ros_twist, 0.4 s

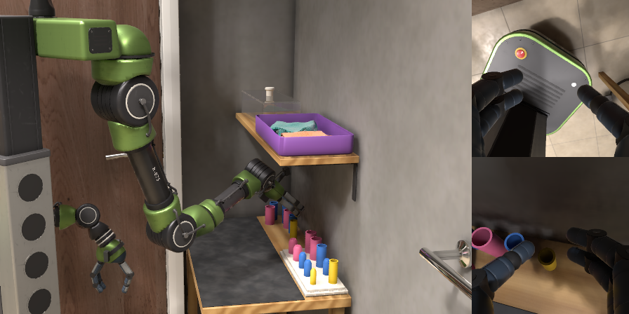R 720 -291 847, 66 -34 -67, -46 -89 0, 32, tips 0 -25 146, 12 25 146, -12 24 147. L 258 60 645, 0 0 -100, 45 -89 0, 56, tips 0 37 145, 12 -36 147, -12 -36 146. Base. Camera -873 -1267 1480, 77 59 -24, 61 -80 0

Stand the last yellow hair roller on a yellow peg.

right_twist: {linear: {x: 0.006, y: 0.009, z: -0.080}, angular: {x: -0.01, y: 0.00, z: 0.08}}
right_gripper: {position: 0.032}
right_thumb: {thumb_x: 0.000, thumb_y: 0.000, thumb_z: 0.000}
right_index: {index_x: 0.000, index_y: 0.000, index_z: 0.000}
right_middle: {middle_x: 0.000, middle_y: 0.000, middle_z: 0.000}
left_twist: {linear: {x: 0.000, y: 0.000, z: 0.000}, angular: {x: 0.00, y: 0.00, z: 0.00}}
left_gripper: {position: 0.056}
left_thumb: {thumb_x: 0.000, thumb_y: 0.000, thumb_z: 0.000}
left_index: {index_x: 0.000, index_y: 0.000, index_z: 0.000}
left_middle: {middle_x: 0.000, middle_y: 0.000, middle_z: 0.000}
cmd_vel: {linear: {x: 0.000, y: 0.000}, angular: {z: 0.000}}
